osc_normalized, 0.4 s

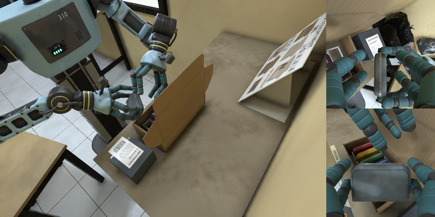R 442 -3 203, 43 74 -51, 86 -50 0, 84, tips 19 -52 132, 19 48 133, -19 54 132, -19 -55 133. L 478 36 238, 20 -79 -58, -36 -61 70, 43, tips 19 30 131, 19 -30 131, -19 -30 131, -19 30 131. Base. Camera 839 -195 659, -50 39 -78, 75 65 -16

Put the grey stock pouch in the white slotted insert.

[0.000, 0.000, 0.000, 0.000, 0.000, 0.000, -0.50, 0.000, 0.000, 0.000, 0.000, 0.000, 0.000, 0.000, 0.000, 0.000, 0.000, 0.000, 0.000, -0.056, -0.086, -0.096, 0.001, 0.002, 0.014, 0.28, 0.000, -0.014, 0.005, 0.000, 0.022, 0.000, 0.000, 0.019, 0.000, 0.000, -0.013, -0.003, 0.000, 0.000, 0.000]
